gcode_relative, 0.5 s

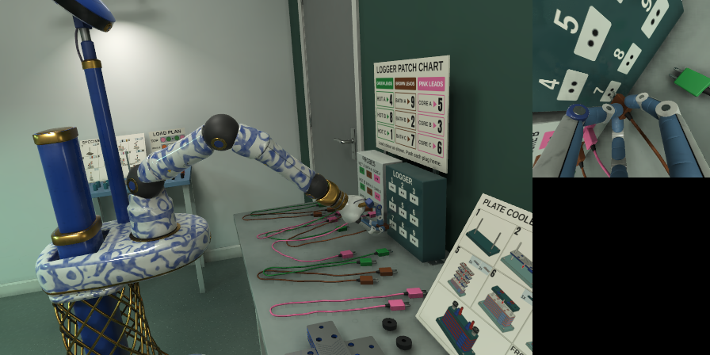R 755 -149 57, 78 -2 -62, -62 0 -78, 11, tips 0 -6 139, 18 4 144, -17 3 144. Base. Camera 256 -1191 547, 14 95 -26, 98 -18 -10

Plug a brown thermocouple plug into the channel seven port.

G91 G1 X17.9 Y-0.2 Z-0.3 A-0.5 B-0.4 C0.1 S0.0
M100 (thumb) 0.0 -1.0 1.0
M100 (index) -1.2 -0.4 -1.0
M100 (middle) 0.1 -0.8 -1.0
